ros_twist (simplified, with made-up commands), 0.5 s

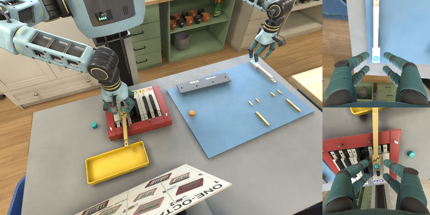R 470 -121 108, -13 4 -99, -30 -96 0, 31, tips 18 -23 131, 19 24 131, -19 24 131, -19 -23 131. L 460 575 69, 0 0 -100, -6 -100 0, 30, tips 18 23 131, 19 -23 131, -19 -24 131, -19 24 131. Base. Camera 922 -153 630, -57 24 -79, 45 89 -5

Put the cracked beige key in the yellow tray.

right_twist: {linear: {x: -0.011, y: 0.002, z: -0.072}, angular: {x: 0.00, y: 0.00, z: 0.00}}
right_gripper: {position: 0.030}
right_thumb: {thumb_x: 0.000, thumb_y: 0.000, thumb_z: 0.000}
right_index: {index_x: 0.000, index_y: 0.000, index_z: 0.000}
right_middle: {middle_x: 0.000, middle_y: 0.000, middle_z: 0.000}
right_ring: {ring_x: 0.000, ring_y: 0.000, ring_z: 0.000}
left_twist: {linear: {x: 0.000, y: 0.000, z: 0.000}, angular: {x: 0.00, y: 0.00, z: 0.00}}
left_gripper: {position: 0.030}
left_thumb: {thumb_x: 0.000, thumb_y: 0.000, thumb_z: 0.000}
left_index: {index_x: 0.000, index_y: 0.000, index_z: 0.000}
left_middle: {middle_x: 0.000, middle_y: 0.000, middle_z: 0.000}
left_ring: {ring_x: 0.000, ring_y: 0.000, ring_z: 0.000}
cmd_vel: {linear: {x: 0.000, y: 0.000}, angular: {z: 0.000}}
